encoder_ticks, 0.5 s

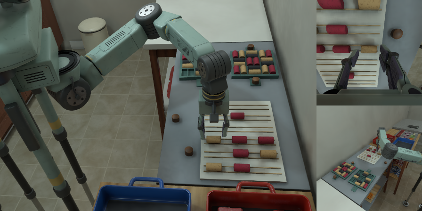R joints -26 107 83 107 72 91 29, 633 -232 59, 0 0 -100, -93 36 0, 54. Torso joints 619. Base. Camera 372 -874 795, 12 74 -66, 96 -25 -11
1751,3263,2995,3264,2867,3088,2382,54,619,0,0,2048

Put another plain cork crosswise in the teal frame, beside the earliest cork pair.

1748,3251,3011,3274,2884,3074,2379,54,619,0,0,2048
